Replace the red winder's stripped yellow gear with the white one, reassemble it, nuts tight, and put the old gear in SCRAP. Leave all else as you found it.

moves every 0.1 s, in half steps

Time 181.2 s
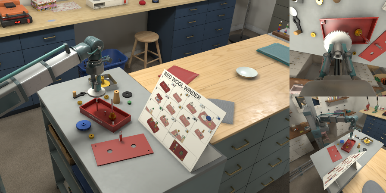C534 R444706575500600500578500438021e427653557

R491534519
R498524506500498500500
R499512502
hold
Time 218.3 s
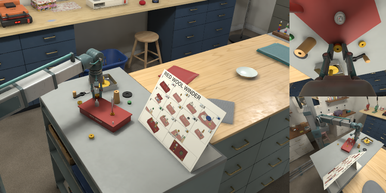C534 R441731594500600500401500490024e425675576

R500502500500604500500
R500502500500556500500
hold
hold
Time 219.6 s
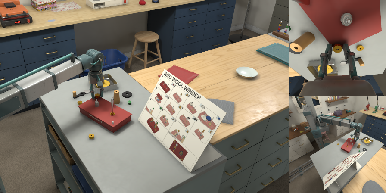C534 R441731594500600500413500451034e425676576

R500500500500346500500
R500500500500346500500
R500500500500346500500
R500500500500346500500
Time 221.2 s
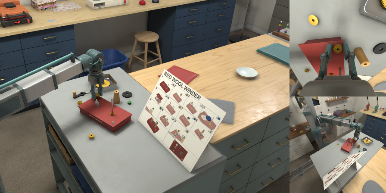C534 R441731594500600500560500580034e425676576

R500500500500346500500
R500500500500346500500
R500500500500356500481
R500500500500398500500
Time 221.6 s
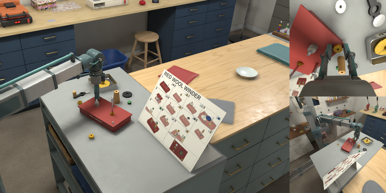C534 R441731594500600500478500597031e425676576

R500500500500454500500
R500500500500530500500
R500500500500590500500
R500500500500632500500
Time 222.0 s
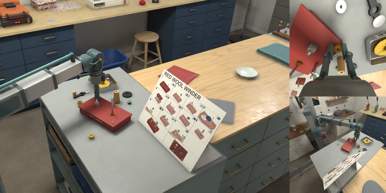C534 R441731594500600500495500600024e425676576

R500500500500648500500
R500500500500652500500
R500500500500652500500
R500500500500654500500
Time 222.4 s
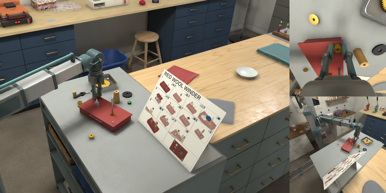C534 R441731594500600500573500568024e425676576

R500500500500654500500
R500500500500654500500
R500500500500654500500
R500500500500654500500
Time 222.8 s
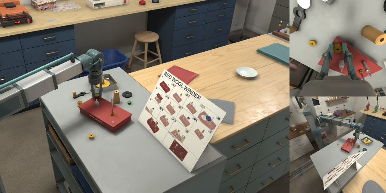C534 R441731594500600500599500485024e425676575

R500500500500654500500
R500500500499654502500
R500500500499654502500
R500500500500654500500
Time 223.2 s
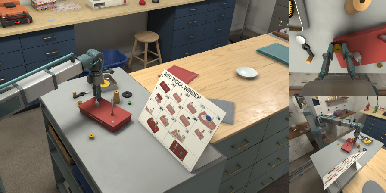C534 R441731594500600500551500414024e425676576

R500500500500652500500
R500500500500652500500
R500500500500654500500
R500500500500654500500
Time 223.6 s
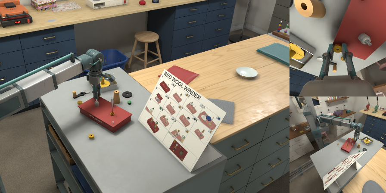C534 R441731594500600500465500406024e425676576

R500500500500654500500
R500500500500654500500
R500500500500654500500
R500500500500654500500
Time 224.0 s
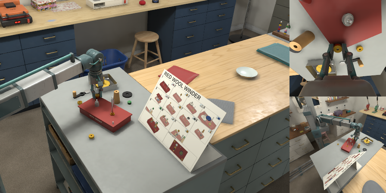C534 R441731594500600500405500468024e425676576

R500500500500646500500
R500500500500604500500
R500500500500556500500
hold
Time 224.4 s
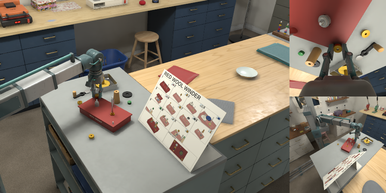C534 R441731594500600500403500524024e425676576

hold
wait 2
R500500500500500500510
R500500500500490500500
R500500500500450500500
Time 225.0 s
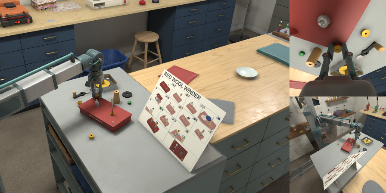C534 R441731594500600500403500523027e425676576

R500500500500404500500
R500500500500368500500
R500500500500354500500
R500500500500348500500
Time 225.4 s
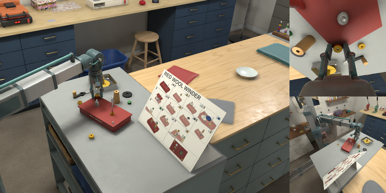C534 R441731594500600500408500461034e425676576

R500500500500346500500
R500500500500346500500
R500500500500346500500
R500500500500346500500
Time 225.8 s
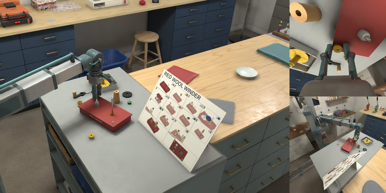C534 R441731594500600500473500404034e425676576

R500500500500346500500
R500500500500348500500
R500500500500348500500
R500500500500346500500
